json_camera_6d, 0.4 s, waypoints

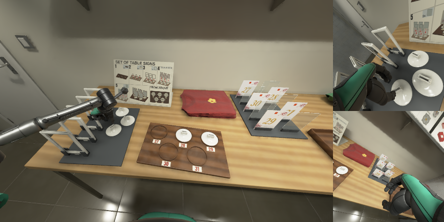R 487 10 152, 0 72 69, 29 -66 69, 22, tips 15 28 124, 24 65 125, 6 65 125, -10 40 66, -21 39 59. L -311 48 644, 0 73 68, 85 36 -39, 32, tips 15 -23 125, 24 -70 125, 6 -70 125, -10 -40 66, -21 -39 60. Base. Head 4 41. Camera 566, 0 -73 -68
{"right": {"position": [0.487, 0.010, 0.152], "rotation": [-0.959, -0.195, 0.208, 0.285, -0.661, 0.695], "gripper": 0.022, "thumb": [0.015, 0.028, 0.124], "index": [0.024, 0.065, 0.125], "middle": [0.006, 0.065, 0.125], "ring": [-0.010, 0.040, 0.066], "little": [-0.021, 0.039, 0.059]}, "left": {"position": [-0.311, 0.048, 0.644], "rotation": [0.530, -0.576, 0.622, 0.848, 0.361, -0.388], "gripper": 0.032, "thumb": [0.015, -0.023, 0.125], "index": [0.024, -0.070, 0.125], "middle": [0.006, -0.070, 0.125], "ring": [-0.010, -0.040, 0.066], "little": [-0.021, -0.039, 0.060]}, "base": [0.000, 0.000, 0.000], "head": [0.076, 0.719]}

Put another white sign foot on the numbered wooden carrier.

{"right": {"position": [0.487, 0.010, 0.152], "rotation": [-0.959, -0.195, 0.208, 0.285, -0.660, 0.695], "gripper": 0.022, "thumb": [0.015, 0.028, 0.124], "index": [0.024, 0.065, 0.126], "middle": [0.006, 0.066, 0.125], "ring": [-0.010, 0.040, 0.066], "little": [-0.021, 0.039, 0.059]}, "left": {"position": [-0.307, 0.072, 0.661], "rotation": [0.576, -0.555, 0.599, 0.817, 0.393, -0.422], "gripper": 0.032, "thumb": [0.015, -0.023, 0.125], "index": [0.024, -0.070, 0.126], "middle": [0.006, -0.070, 0.125], "ring": [-0.010, -0.040, 0.065], "little": [-0.021, -0.039, 0.060]}, "base": [0.000, 0.000, 0.000], "head": [0.076, 0.719]}
